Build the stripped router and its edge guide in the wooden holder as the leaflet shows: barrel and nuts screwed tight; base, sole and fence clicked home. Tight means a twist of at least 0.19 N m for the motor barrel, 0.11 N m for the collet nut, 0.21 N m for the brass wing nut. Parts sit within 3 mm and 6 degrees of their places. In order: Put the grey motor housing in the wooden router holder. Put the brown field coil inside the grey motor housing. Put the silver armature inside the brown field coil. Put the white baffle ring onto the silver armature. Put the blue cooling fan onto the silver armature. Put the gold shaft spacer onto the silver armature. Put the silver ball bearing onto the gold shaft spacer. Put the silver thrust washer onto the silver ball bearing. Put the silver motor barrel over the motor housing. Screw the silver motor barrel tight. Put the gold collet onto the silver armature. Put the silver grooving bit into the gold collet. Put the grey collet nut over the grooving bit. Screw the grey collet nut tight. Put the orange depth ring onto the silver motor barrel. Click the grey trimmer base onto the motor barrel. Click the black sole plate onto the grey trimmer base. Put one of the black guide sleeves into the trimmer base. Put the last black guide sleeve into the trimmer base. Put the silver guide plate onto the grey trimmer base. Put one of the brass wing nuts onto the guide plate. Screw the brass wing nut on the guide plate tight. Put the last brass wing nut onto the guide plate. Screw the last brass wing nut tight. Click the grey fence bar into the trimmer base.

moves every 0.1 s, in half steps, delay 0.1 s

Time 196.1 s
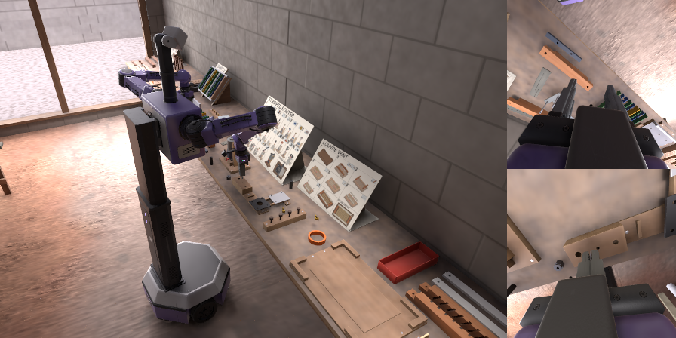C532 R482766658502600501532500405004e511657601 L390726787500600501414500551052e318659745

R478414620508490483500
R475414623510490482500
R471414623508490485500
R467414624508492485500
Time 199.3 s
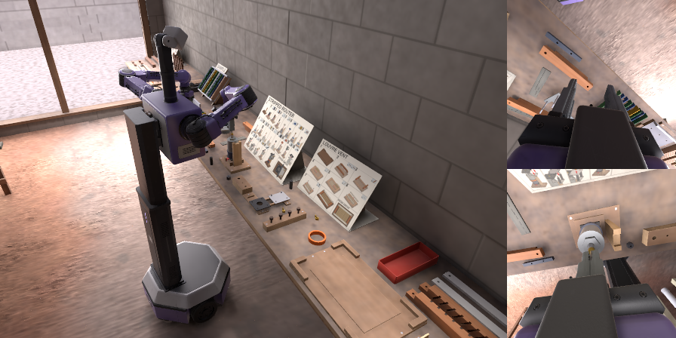C532 R465730723504600502547500412004e489651646 L390726788500600500414500551052e318659745

R500502500
hold
hold
hold
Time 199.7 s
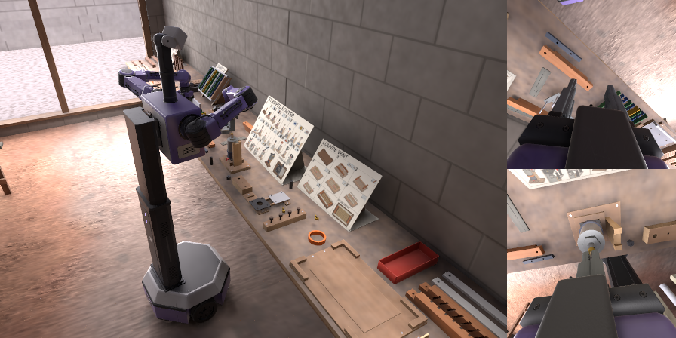C532 R465731723500600500547500412004e490652646 L390726788500600500414500551052e318659745

R500512500
R500522500
R500526500
R502522500
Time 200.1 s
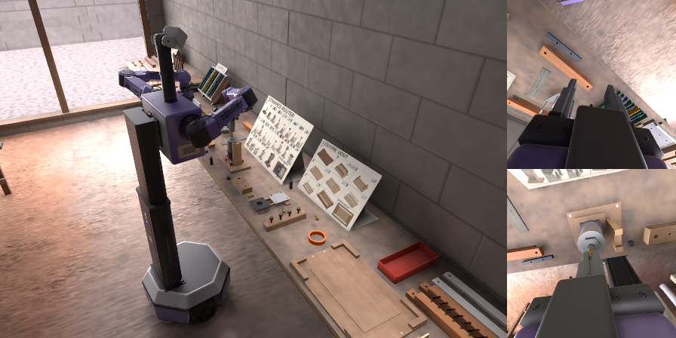C532 R465733723500600500547500412004e490653647 L390726788500600500414500551052e318659745

hold
hold
hold
R500502500500500500535
hold
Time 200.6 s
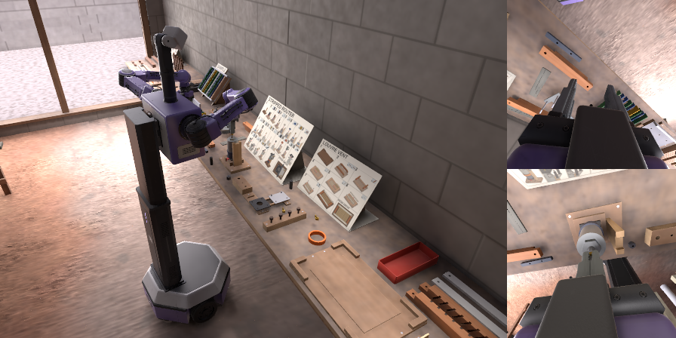C532 R465735723500600500547500412004e490655647 L390726788500600500414500551052e318659745

hold
hold
hold
hold
R500474498
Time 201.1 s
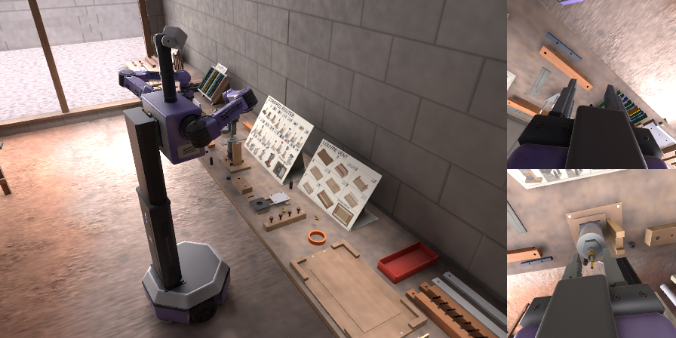C532 R465735724500600500547500412039e490655647 L390726788500600500414500551052e318659745

R500452498
R500432500
R500430498
R500448500
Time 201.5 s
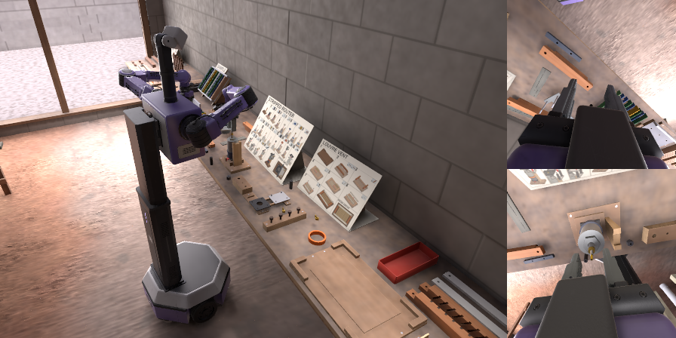C532 R465729723500600501547500412039e490652646 L390726788500600500414500551052e318659745

hold
hold
R500496500
hold
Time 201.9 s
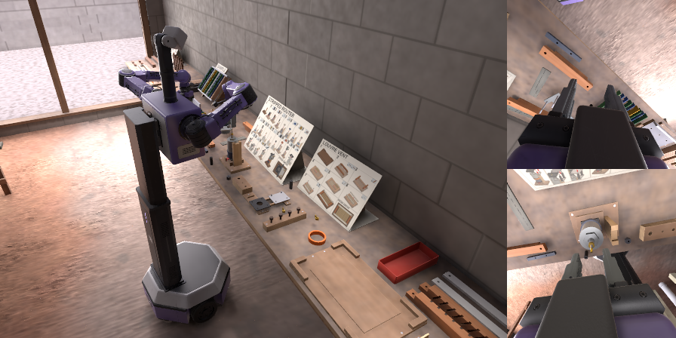C532 R465723723500600500547500412039e489649645 L390726788500600500414500551052e318659745

hold
B500500501
B500500510
B500500526
L496500501 B500500544
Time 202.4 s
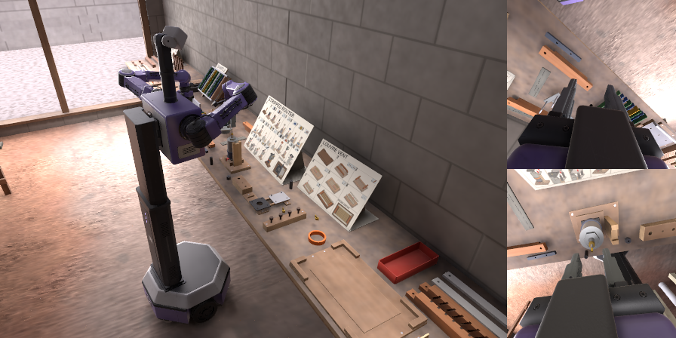C532 R464723724500600500548500412039e489649646 L389726788500600500413500550052e317659745

R496500503 B500500557
B500500564
R496500501 L496500499 B500500564
B500500558
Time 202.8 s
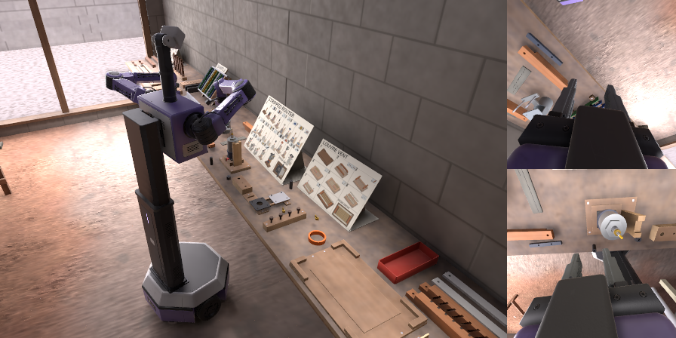C532 R450723734500600500561500420039e487649661 L365726785500600500407500536052e301659732

B500500546
B500500529
R504500499 L504500499
R506500499 L506500501
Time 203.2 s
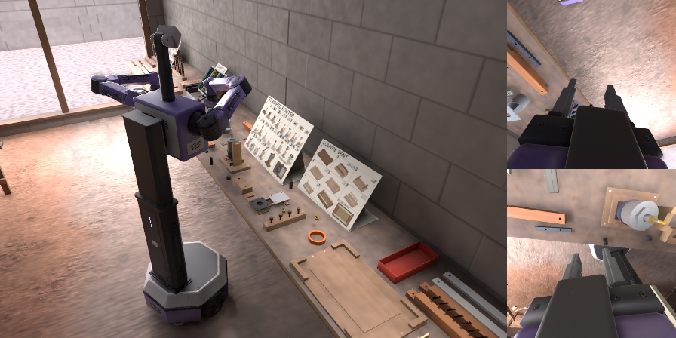C532 R436723742500600500571500430039e482649674 L345726780501600501403500523052e289659718

hold
hold
hold
hold
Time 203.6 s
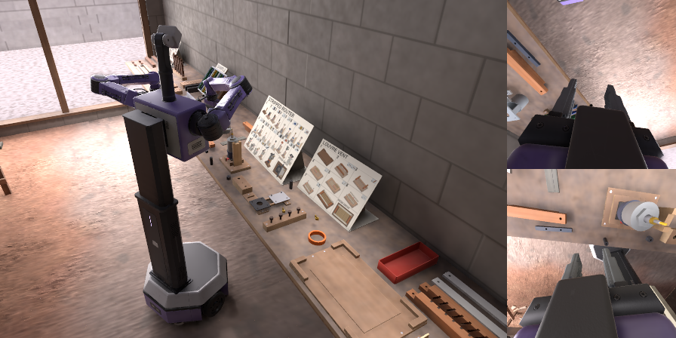C532 R436723742500600500571500430039e483649674 L345726780500600500403500522052e289659718

R506512483500494500500
R515526464500488500500
R526546438500478500500
R533560419500470500500
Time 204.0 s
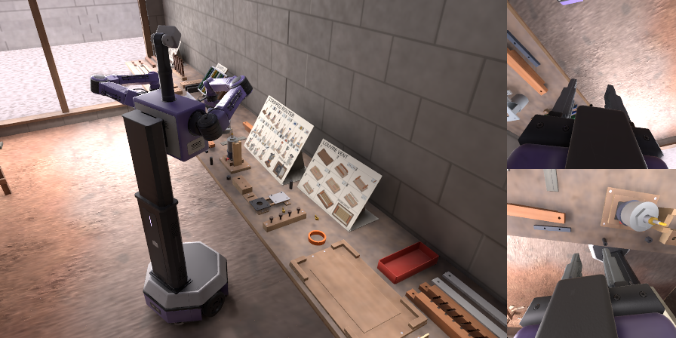C532 R437724740500600500573500431039e484649673 L345726780500600500403500523052e289659718

R539572402500464500500
R542578395500462500500
R543580391498460500500
R543580389498460500500
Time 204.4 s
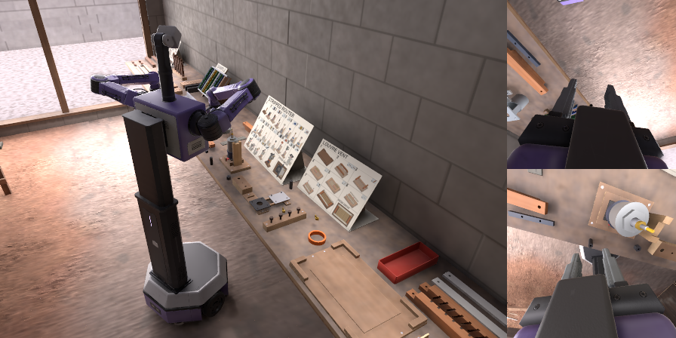C532 R443735726500600501584501445039e495650666 L345726780500600500403500523052e289659719

R543578389498460500500
R543578389498460500500
R543578389498460500500
R543578389498460500500
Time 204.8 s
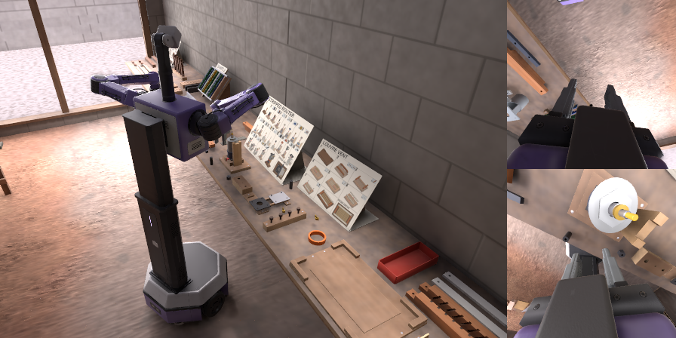C532 R449746711500600501593500462039e504653658 L345726780500600500403500523052e289659718

R541578387500460500500
R541578389500460500500
R538580396500462500500
R534578408500466500500
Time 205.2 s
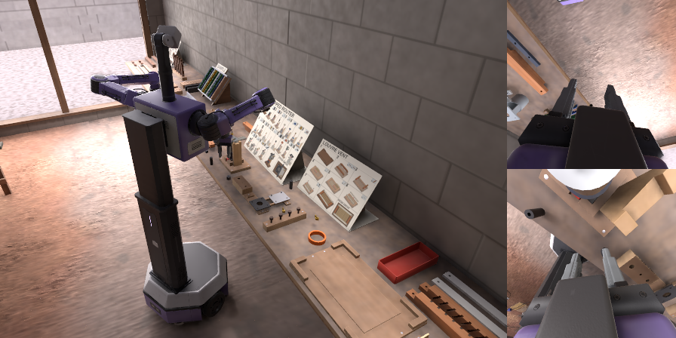C532 R456758694500600501599500484039e511656650 L345726780500600500403500523052e289659718

R525572434
R515562462498486498500
R506542483
hold
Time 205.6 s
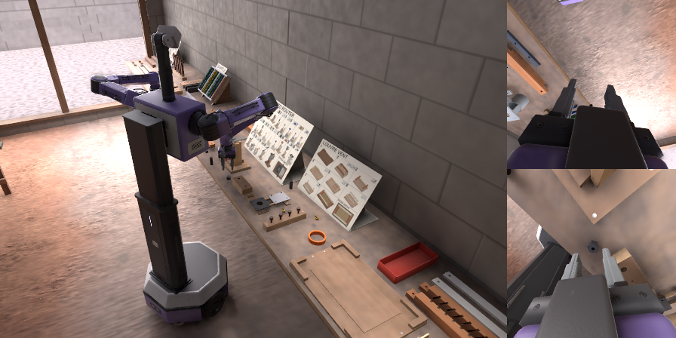C532 R461772679499600501600501501039e514660647 L345726780500600501403500523052e289659718

R500508498500500500500
hold
hold
hold
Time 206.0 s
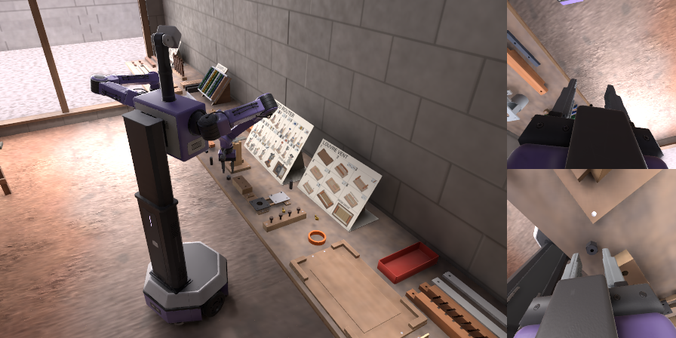C532 R461774679500600500600500502039e514662648 L345726780500600500403500523052e289659718

R500512500
R500526502
R500542502
R502552500
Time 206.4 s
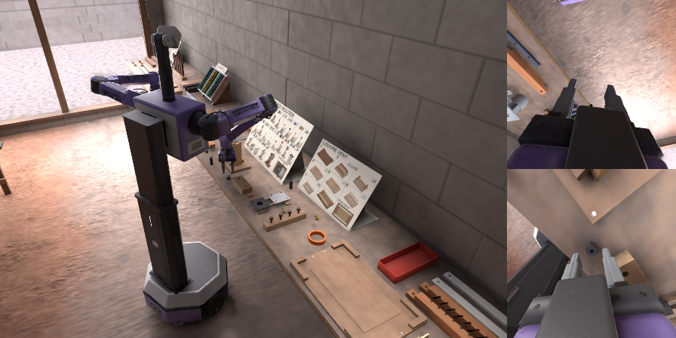C532 R461775679500600500600500502039e514663648 L345726780500600501403500523052e289659718

R502550500
R500544500
R500528500
hold
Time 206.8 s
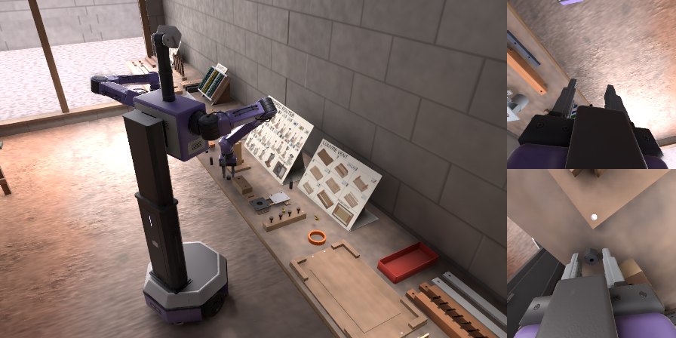C532 R461783679500600500600500502039e513668651 L345726780500600501403500523052e289659718

hold
hold
hold
R500500500500500500460
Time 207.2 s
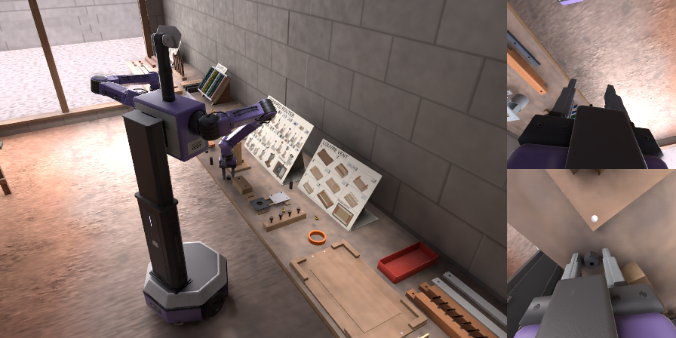C532 R461785679500600500600500502039e513670652 L345726780500600501403500523052e289659718

hold
hold
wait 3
R500478500
R500454502
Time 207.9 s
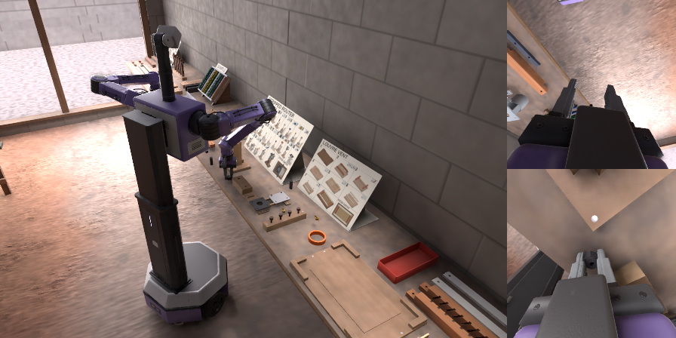C532 R461786679500600500600500502022e512670652 L345726780500600500403500523052e289659718

R501420506e507442475
R501392510e507424463
R502370514e504412453
R503360520e501408447
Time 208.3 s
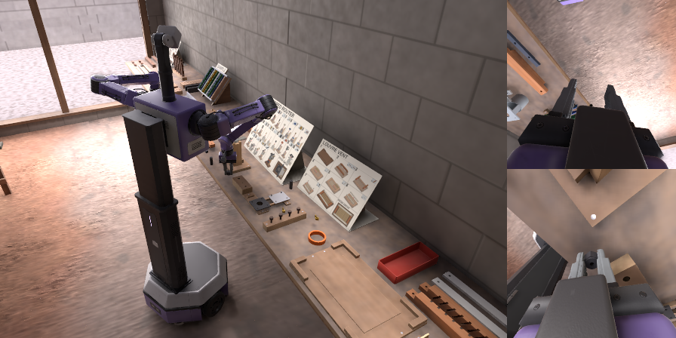C532 R461775680500600501600500502022e513662648 L345726780500600500403500523052e289659719

R502358530500506500500e497416448
R504362544498512500500
R505370562498522500500
R505380580498530500500
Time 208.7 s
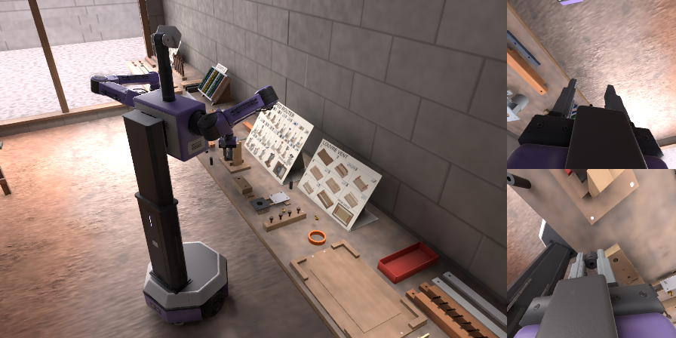C532 R462754684500600501600500499022e513648640 L345726780500600500403500523052e289659719

R506392598500538500500
R506402612500544500500
R507410620500548502500
R507416622500550502500
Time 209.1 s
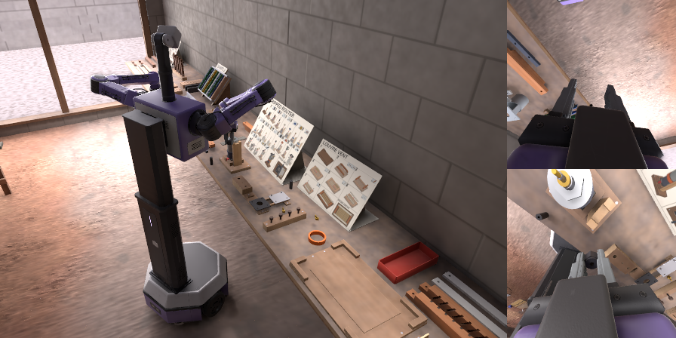C532 R463736698501600500598499481022e510642641 L345726780500600501403500523052e289659719

R509426622502550502500
R508440614502548500500
R506476584502536500500
R503508550
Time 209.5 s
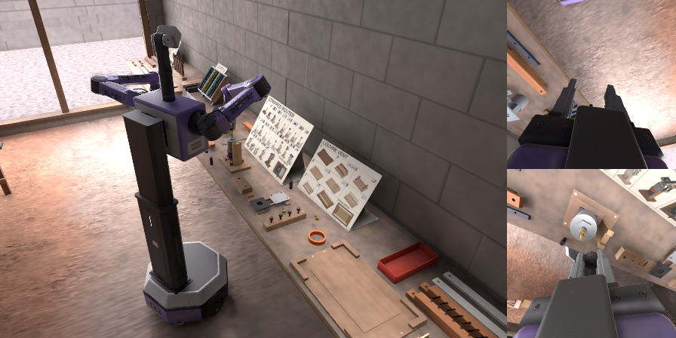C532 R465724717500600500589500455022e504640649 L345726780500600501403500523052e289659719

R501522522
hold
hold
hold
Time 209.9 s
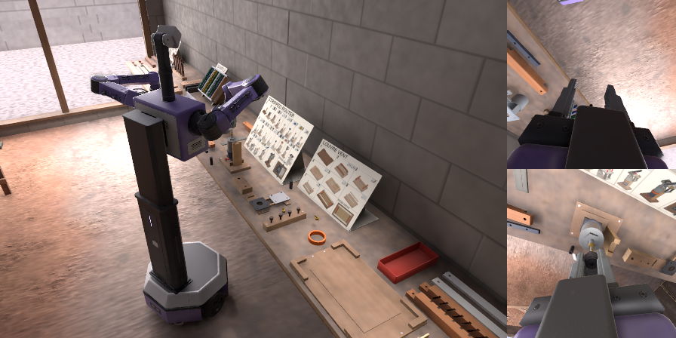C532 R465725724500600500585500447022e502642654 L345726780500600500403500523052e289659718

hold
hold
R500504500
R500510500
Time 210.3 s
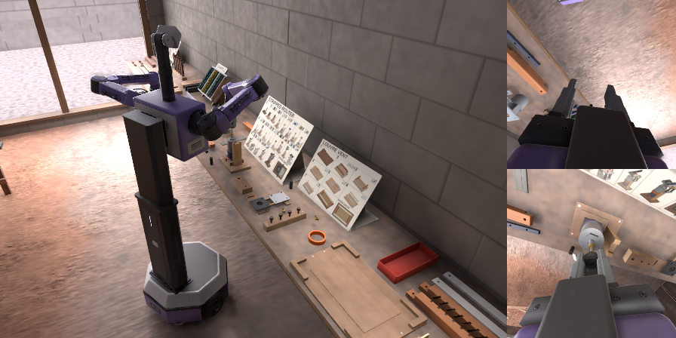C532 R465725724500600500585500447022e502642654 L345726780500600500403500523052e289659719

R500514500
R500516500
R500516500
R502516500
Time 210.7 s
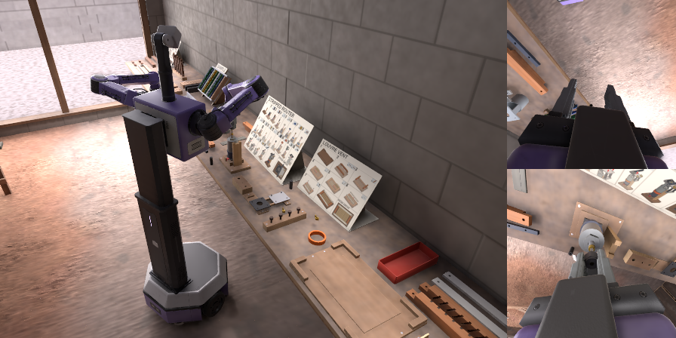C532 R465727724500600500585500447022e502643654 L345726780500600500403500523052e289659719

R502516500
R500514500
R500514500
R500514500
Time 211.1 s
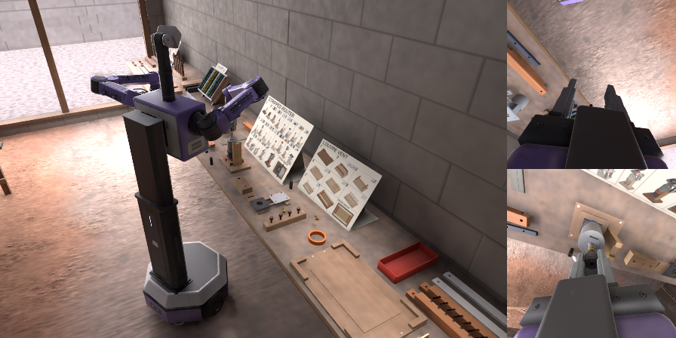C532 R465730724500600500585500447022e502644655 L345726780500600501403500523052e289659719

R500514498
R500512498
R500512498
R500512500
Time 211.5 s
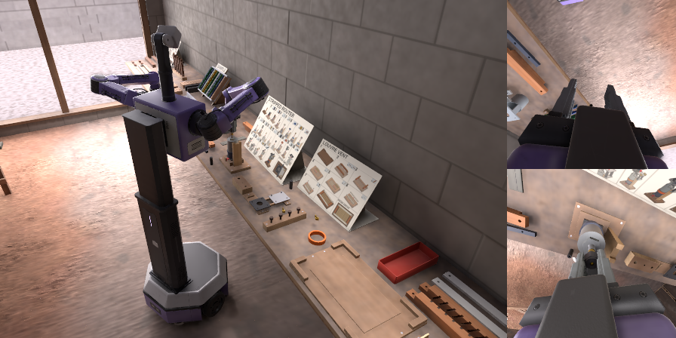C532 R465732724500600500585500447022e503645655 L345726780500600500403500523052e289659719

R500512500
R500510500
R500510500
R500508500
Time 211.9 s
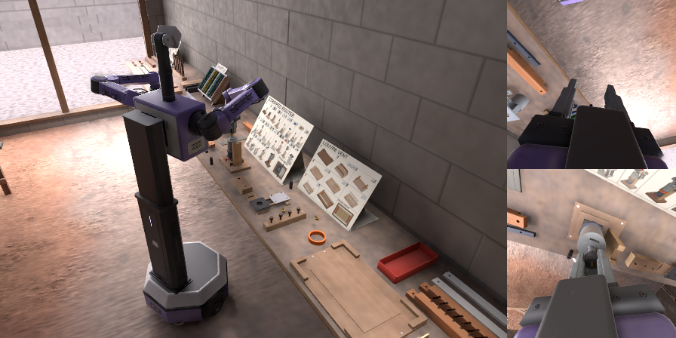C532 R465734724500600500585500447022e503646656 L345726780500600500403500523052e289659719

R500508500
R500508500
R500510500
R500510500
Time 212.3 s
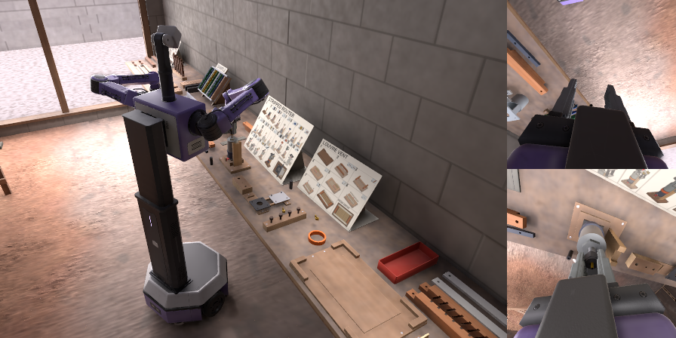C532 R465735724500600500585500447022e503646656 L345726780500600500403500523052e289659719

R500508500
R500508498
R500508498
R500508498
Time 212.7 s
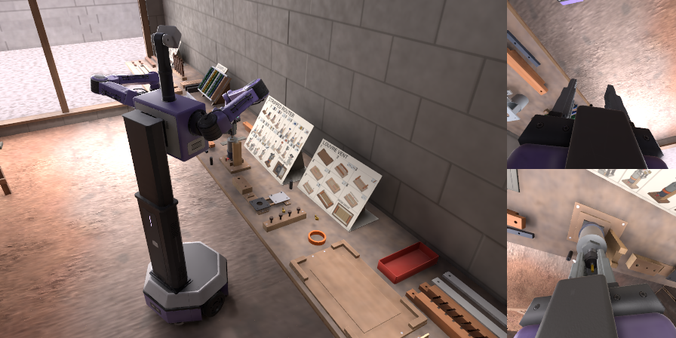C532 R465737724500600500585500447022e503647657 L345726780500600500403500523052e289659719

R502510500
R500500500
hold
hold
